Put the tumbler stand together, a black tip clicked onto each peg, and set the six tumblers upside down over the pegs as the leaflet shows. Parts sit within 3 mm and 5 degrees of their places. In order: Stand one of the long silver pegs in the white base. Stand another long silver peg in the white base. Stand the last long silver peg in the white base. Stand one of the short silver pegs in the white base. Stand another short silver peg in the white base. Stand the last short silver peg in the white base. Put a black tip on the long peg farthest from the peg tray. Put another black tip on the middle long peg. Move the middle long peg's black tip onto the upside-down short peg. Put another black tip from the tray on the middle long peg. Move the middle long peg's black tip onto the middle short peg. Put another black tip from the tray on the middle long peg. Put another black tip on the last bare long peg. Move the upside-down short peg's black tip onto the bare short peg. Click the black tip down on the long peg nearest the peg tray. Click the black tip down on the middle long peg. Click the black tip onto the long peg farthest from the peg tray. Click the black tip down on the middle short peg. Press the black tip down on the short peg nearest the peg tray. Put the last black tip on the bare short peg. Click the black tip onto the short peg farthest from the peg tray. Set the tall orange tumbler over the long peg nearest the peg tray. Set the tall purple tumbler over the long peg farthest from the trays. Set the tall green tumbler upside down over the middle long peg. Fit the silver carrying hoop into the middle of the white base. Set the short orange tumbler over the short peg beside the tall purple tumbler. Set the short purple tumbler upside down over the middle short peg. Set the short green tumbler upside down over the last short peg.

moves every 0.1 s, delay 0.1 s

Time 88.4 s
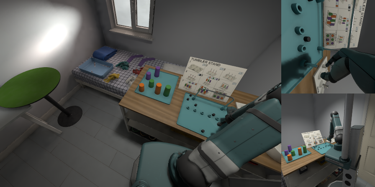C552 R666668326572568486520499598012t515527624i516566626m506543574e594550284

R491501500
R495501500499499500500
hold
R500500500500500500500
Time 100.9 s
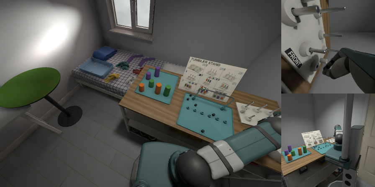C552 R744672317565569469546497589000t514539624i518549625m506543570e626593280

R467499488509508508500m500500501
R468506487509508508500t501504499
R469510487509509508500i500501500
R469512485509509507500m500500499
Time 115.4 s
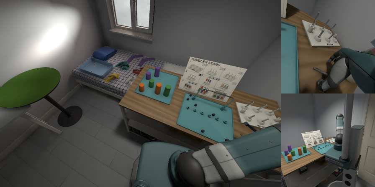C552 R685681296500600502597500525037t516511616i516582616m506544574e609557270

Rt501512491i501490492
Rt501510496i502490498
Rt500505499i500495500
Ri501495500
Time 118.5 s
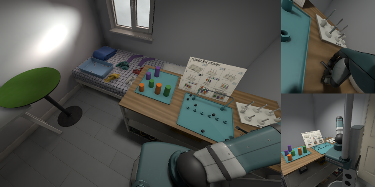C552 R685692296505599490590500543005t517532606i518561607m506543574e614565272

Rt500502500i500496501
Rt500503500i500496501
Rt501504500i501495500
Rt501502500i501495500
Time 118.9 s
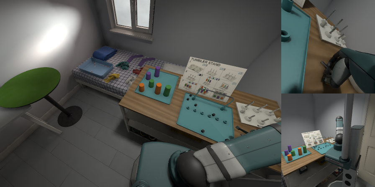C552 R685692296505599490590500543001t517534606i518557608m506543574e614565272

Rt500500499i500499499
Rt500502498i500498498m500500498
Rt501504497i501497497m500500497
Rm500500497
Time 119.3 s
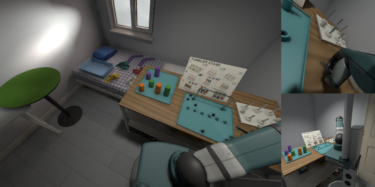C552 R685692296505599490590500543000t517534606i519556607m506543574e614565272

Rt501504498i501496499m500500497
Rm500500497
Rm500500497
Rt500504499m500500497
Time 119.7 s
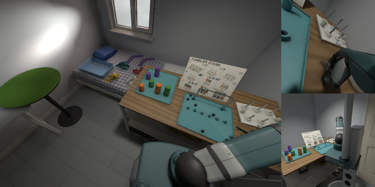C552 R685692296505599490590500543000t518535605i519555607m506544570e614565272

hold
R499502499500501501500i500495498m500500497
R499503499502503502500
R499504499503505502500m500500497
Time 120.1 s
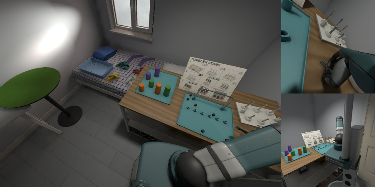C552 R685692296505599490590500543000t518535606i519555607m506544567e614565272

R499504499505507502500
R499504499505508503500
R500504498505509503500m500501499
R500504498506509503500
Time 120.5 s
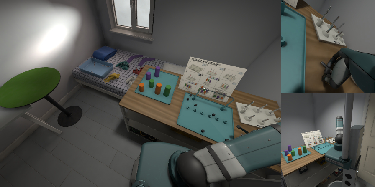C552 R685693297502600496594500534000t518535606i519555607m506544564e615565272

R499504498506509502500
R499504498506509502500
R500504498506509502500
R500504498506508502500
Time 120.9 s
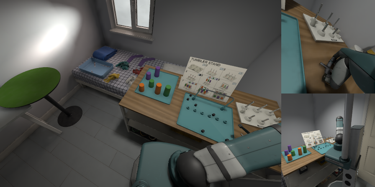C552 R685693297499600506598500520000t517535606i519555607m506545563e615565272

R499504498506508502500
R499504498506509501500
R499504498506509501500
R499504498506508501500
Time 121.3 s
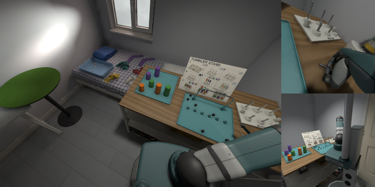C552 R685693297499599514600500510000t517535605i519555607m506545563e615565271

R499504498506508501500
R499504499507509501500
R499504499507509500500
R499504499507508500500
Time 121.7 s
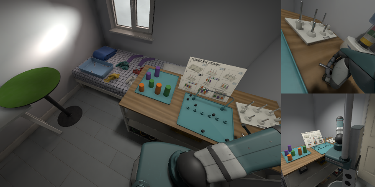C552 R685693297501597523600500498000t517535605i519555607m506545563e615565271

R499504500507508500500
R499504500507508500500
R498504500507508499500
R498504500507508499500
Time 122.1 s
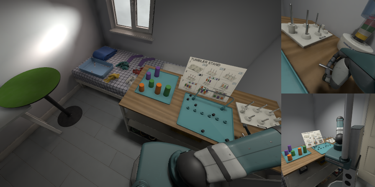C552 R685693297505594533599500484000t517535605i519555607m506545563e616565271

R499505500507507499500
R499505500507507499500
R499505500508507498500
R499505500508507498500
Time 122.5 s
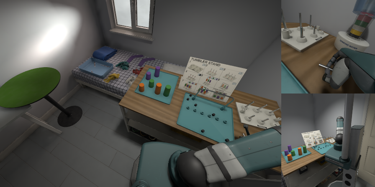C552 R685693297511590542597500474000t517535605i519555607m506545563e616566271

R499505500508507498500
R499505499508507498500
R498505499508507497500
R498505500508506497500
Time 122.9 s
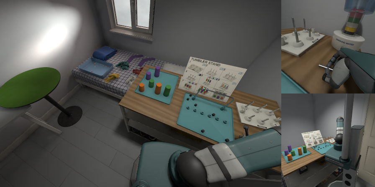C552 R685692297518585549594500466000t517535605i519555607m506545563e617567271

R499505500508506497500
R499505500508506497500
R499505500508506497500
R499505500508505497500
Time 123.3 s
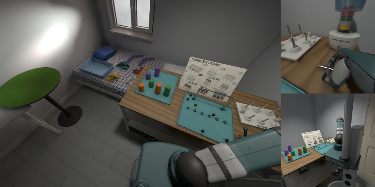C552 R685692298527578557591499458000t518535605i519555607m506545563e619570271

R499505500507504497500
R499505500506503498500
R499506500504502499500
R499506500503502499500
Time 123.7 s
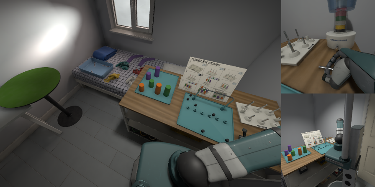C552 R686692298534571562588500453000t517535606i519555608m507545562e620572271

hold
hold
R498497501
R498488501
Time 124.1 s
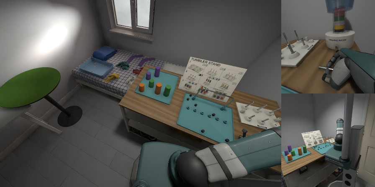C552 R686692297535569563587499452000t517535606i519555608m507545562e620573271

R499481501
R499481501t501503499i501497498
R500487501500500500500t501502500i501498499m500500501
R501492501m500500503
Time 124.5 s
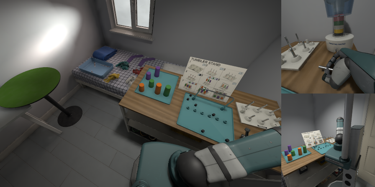C552 R685685298535569563587500451000t518535606i519555608m506545563e616566270

Ri500498499
R500499500t500502499m500499503
hold
hold
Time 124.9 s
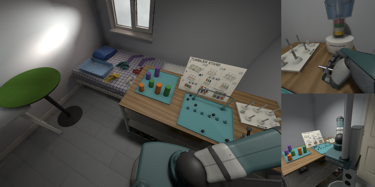C552 R685684298535569563587500451000t518535607i519555608m506544566e616566270

R501497499498499500500
R502494499496498501500
R503495499492495502500
R503498499488493504500
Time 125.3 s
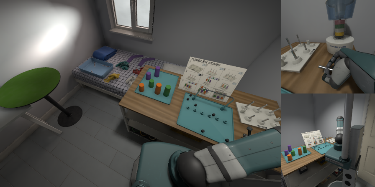C552 R686683297534571562588499453000t518535607i519555608m506543567e615564270

R503499500486491504500
R502499500486490504500
R501499500485489504500
R501498500486488503500
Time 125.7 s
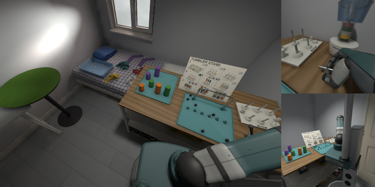C552 R686683297521585549594496466000t518535607i519555608m506543567e612560269

R501498501486488502500
R500499501487487502500
R500500501487487501500
R501499501487487500500
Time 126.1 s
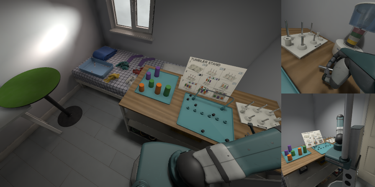C552 R686683296512593535598494483000t518535607i519555608m506543567e611559269

R501499501488487500500
R500499501488486500500
R500499502488486499500
R500500502488486498500
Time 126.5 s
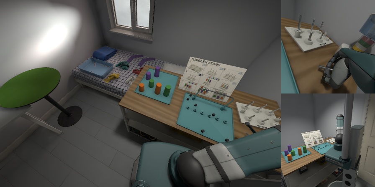C552 R686683296506598519600493504000t518535607i519555608m506543567e610558269

R500500501489486497500
R500499501489486496500
R500499501489486496500
R500500501489486495500
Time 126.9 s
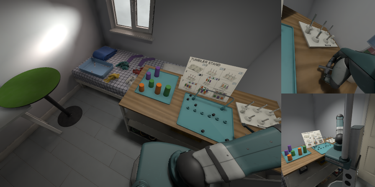C552 R686682296509600502595491529000t518535607i519555608m506543567e610558270

R500500501490486495500
R499500501490487494500
R499499501490487493500
R499500502490487492500
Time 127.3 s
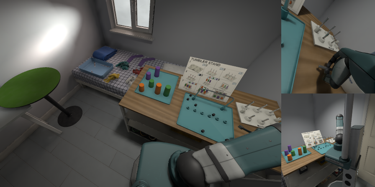C552 R687682296517598490588490546000t518535607i519555608m506543567e610558271

R499500502490487492500
R499500501490487492500
R500500500490488491500
R499500500490488490500
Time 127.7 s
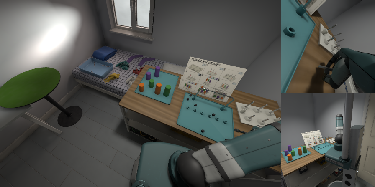C552 R687682296533592479574489566000t518535607i519555608m506543567e610559272

R499500501490489489500
R499500501490489489500
R499501501490490489500
R499500501491490488500
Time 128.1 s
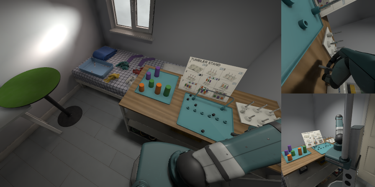C552 R687682296551581473560489579000t518535607i519555608m506543567e610560273

R499500500491491488500
R499500500492492488500
R499500500494494491500
R499501500496496494500
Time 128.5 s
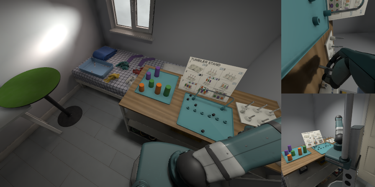C552 R688681296568568471548490587000t518535607i519555608m506543567e612563275

R500501500498498497500
R500500500499499499500
hold
hold
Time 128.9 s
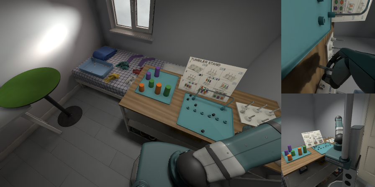C552 R688681296571564470545491589000t518535607i519555608m506543567e613564275

hold
R501504499499499498500
R501508499498499497500
R500509499499499497500
R500506499
